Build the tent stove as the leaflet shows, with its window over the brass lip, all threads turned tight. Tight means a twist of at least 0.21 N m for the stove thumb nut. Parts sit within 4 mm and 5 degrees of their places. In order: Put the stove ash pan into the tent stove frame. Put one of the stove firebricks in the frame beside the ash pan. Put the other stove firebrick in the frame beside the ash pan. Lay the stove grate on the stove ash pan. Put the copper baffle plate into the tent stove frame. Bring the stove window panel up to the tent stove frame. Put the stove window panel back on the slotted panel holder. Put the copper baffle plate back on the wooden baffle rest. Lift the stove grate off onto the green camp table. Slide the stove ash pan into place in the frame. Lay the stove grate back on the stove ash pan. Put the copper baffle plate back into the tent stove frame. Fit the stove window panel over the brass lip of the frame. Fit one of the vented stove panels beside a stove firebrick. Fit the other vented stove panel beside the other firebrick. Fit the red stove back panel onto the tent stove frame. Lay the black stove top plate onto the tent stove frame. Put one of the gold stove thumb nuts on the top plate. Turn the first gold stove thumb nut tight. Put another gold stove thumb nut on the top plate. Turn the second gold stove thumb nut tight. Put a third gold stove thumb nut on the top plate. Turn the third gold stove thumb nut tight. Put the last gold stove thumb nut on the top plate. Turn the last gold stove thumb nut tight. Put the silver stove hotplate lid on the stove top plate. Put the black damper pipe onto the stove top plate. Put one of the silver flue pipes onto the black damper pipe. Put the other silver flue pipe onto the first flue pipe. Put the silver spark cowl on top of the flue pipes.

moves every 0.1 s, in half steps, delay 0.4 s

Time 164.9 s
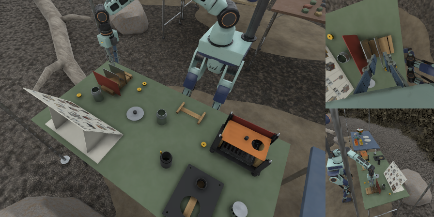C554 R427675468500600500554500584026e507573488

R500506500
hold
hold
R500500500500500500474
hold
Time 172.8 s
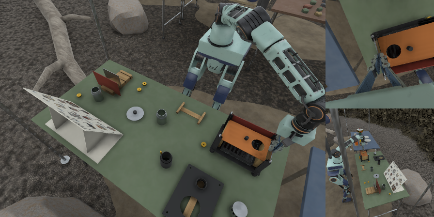C554 R619677325499600500416499554002e583584402

hold
hold
hold
hold
R500500500
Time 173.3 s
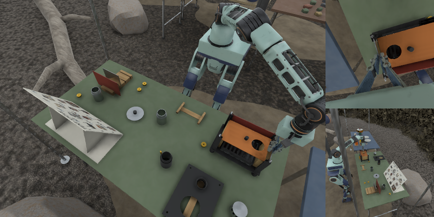C554 R619678325499600501416499554012e583585401

R500490500
R500472500
R496452503
R490434506
R469438520500504500500
R438458542500510500500
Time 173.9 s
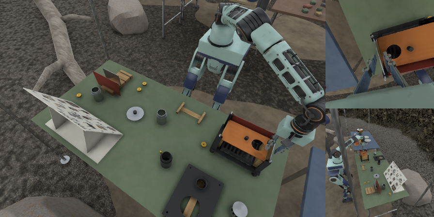C554 R619677325499600500416499554026e583585401

R410480561500516500500e420430551
R397494568500518500500e417436556
R392502573501520498500e423442561
R395504572503520499500e436450562
R390504573502522501500e444452565
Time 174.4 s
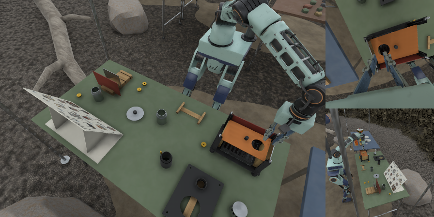C554 R609663331499600500419499559026e577573407

R392504573502524501500e451456565
R392504573502524501500e458462564
R391504572503526499500e461466566
R391504572501526498500e465472563
R393504571500526500500e469474560
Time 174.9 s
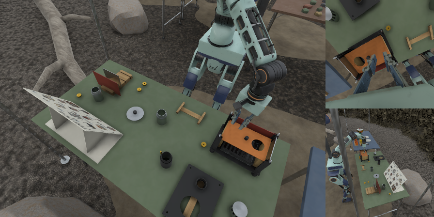C554 R580664350499600499432500573026e557557424

R393504571502528501500e473478556
R393504571502528501500e477484553
R392504570502528501500e477488553
R391504572502530501500e478490552
R391504572500530500500e478492547
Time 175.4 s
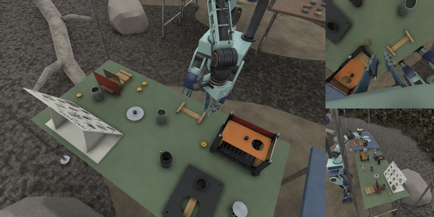C554 R550665370500600499452501588026e547547442

R392504570500528500500e477496544
R392504573502528501500e474502541
R392506570502530501500e473506538
R392504568499530502500e473508535
R393504571500528500500e471512534
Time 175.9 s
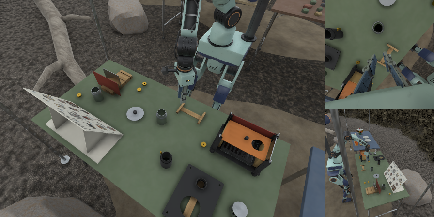C554 R520666389500600499477501597026e540544456

R392504573500528500500e469516533
R390506573502528501500e466522530
R392504570501526503500e465524529
R391504572501526503500
R392504570499526502500
